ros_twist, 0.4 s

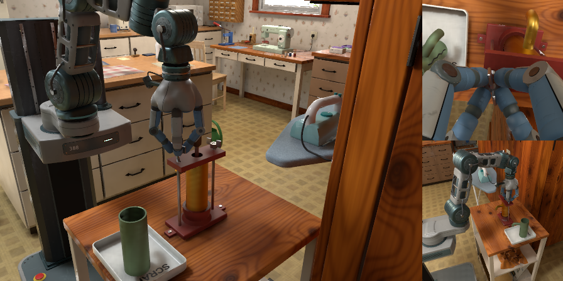R 582 107 238, 0 0 -100, 56 83 0, 13, tips 0 -17 157, 16 0 157, 0 16 157, -16 0 157. Camera 1190 -279 564, -72 57 -40, 62 79 2

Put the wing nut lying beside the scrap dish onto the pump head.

twist: {linear: {x: 0.000, y: 0.000, z: -0.025}, angular: {x: 0.00, y: 0.00, z: 0.00}}
gripper: {position: 0.000}
thumb: {thumb_x: 0.000, thumb_y: 0.000, thumb_z: 0.000}
index: {index_x: 0.000, index_y: 0.000, index_z: 0.000}
middle: {middle_x: 0.000, middle_y: 0.000, middle_z: 0.000}
ring: {ring_x: 0.000, ring_y: 0.000, ring_z: 0.000}
